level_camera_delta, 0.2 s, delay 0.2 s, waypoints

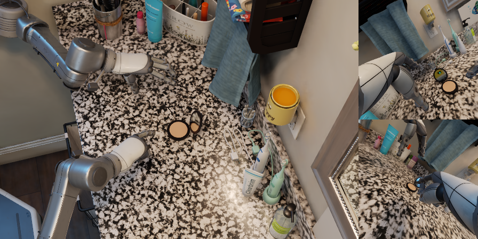R -98 1336 663, 25 93 25, 67 -36 65, 0, tips 27 85 102, 31 119 131, 6 44 70, -11 41 63. L -60 1256 845, 44 90 -2, -89 44 -9, 104, tips 9 10 133, 25 -111 135, 7 -112 136, -12 -113 132. Camera 1413, 1 86 50, 100 -1 0

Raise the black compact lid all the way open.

done
